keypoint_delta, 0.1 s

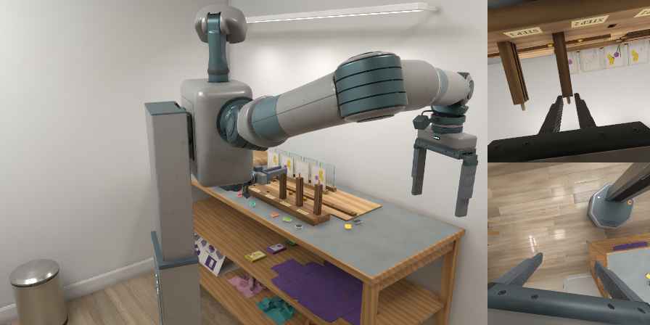R 448 375 887, 0 100 0, -31 0 95, 128. L 165 594 1796, 82 0 58, -58 0 82, 29. Base. Camera 774, -1 30 96, 100 2 0

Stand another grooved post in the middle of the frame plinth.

R500500500 L499499500501501500501501500 B500500500
